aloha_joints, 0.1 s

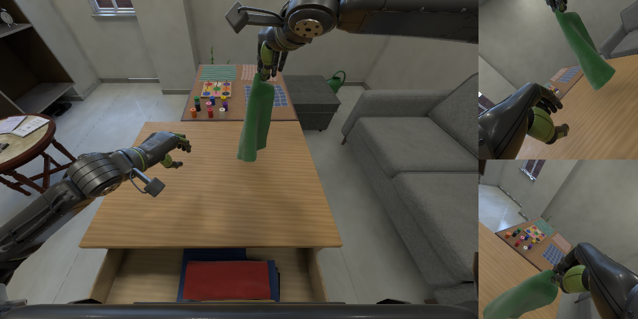R joints 128 30 -107 102 74 -63 71, 551 -61 1129, 26 4 -97, 95 15 26, 0, tips 15 42 124, 22 52 126, 5 42 122, -13 47 122, -27 49 109. L joints 20 56 -24 139 34 -59 35, 439 168 940, 40 -19 -90, -81 38 -45, 31, tips 15 -24 124, 21 -70 125, 4 -70 125, -12 -70 122, -28 -72 109. Torso joints 368. Base. Head 0 50. Camera 99 1 1332, 64 0 -77, 0 -100 0
[0.349, 0.972, -0.413, 2.432, 0.590, -1.036, 0.610, 0.32, 0.015, -0.024, 0.124, 0.021, -0.070, 0.125, 0.004, -0.070, 0.125, -0.012, -0.070, 0.122, -0.028, -0.072, 0.109, 2.227, 0.525, -1.864, 1.783, 1.284, -1.099, 1.241, 0.00, 0.015, 0.042, 0.124, 0.022, 0.052, 0.126, 0.005, 0.042, 0.122, -0.013, 0.047, 0.122, -0.027, 0.049, 0.109, 0.368, 0.000, 0.000, 0.000, 0.000, 0.873]

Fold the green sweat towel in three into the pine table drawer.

[0.349, 0.972, -0.413, 2.432, 0.590, -1.036, 0.610, 0.32, 0.015, -0.024, 0.124, 0.021, -0.069, 0.125, 0.004, -0.070, 0.125, -0.013, -0.070, 0.122, -0.027, -0.072, 0.109, 2.227, 0.525, -1.864, 1.783, 1.283, -1.098, 1.241, 0.00, 0.020, 0.077, 0.105, 0.018, 0.029, 0.115, 0.005, 0.037, 0.120, -0.013, 0.048, 0.122, -0.027, 0.049, 0.109, 0.368, 0.000, 0.000, 0.000, 0.000, 0.873]
